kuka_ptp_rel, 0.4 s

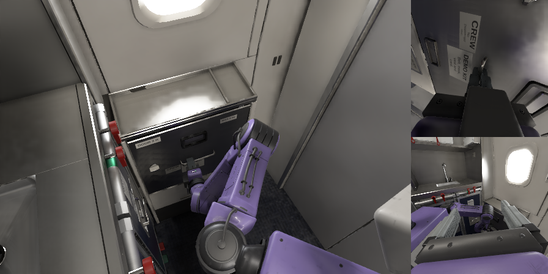R joints 154 53 55 113 45 -60 108, 365 -21 731, -18 98 -7, 97 19 15, 94. L joints 94 1 -22 116 -5 94 95, 411 497 150, 74 58 -34, 24 25 94, 8. Torso joints 564. Camera -65 223 1131, 52 23 -83, 40 -91 0

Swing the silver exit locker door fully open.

R: PTP_REL {A1 -0.05, A2 -0.09, A3 0.02, A4 -0.05, A5 0.03, A6 0.02, A7 -0.03}
L: PTP_REL {A1 3.71, A2 -0.65, A3 13.92, A4 3.46, A5 19.62, A6 1.77, A7 -8.42}
L: GRIP(0.0)
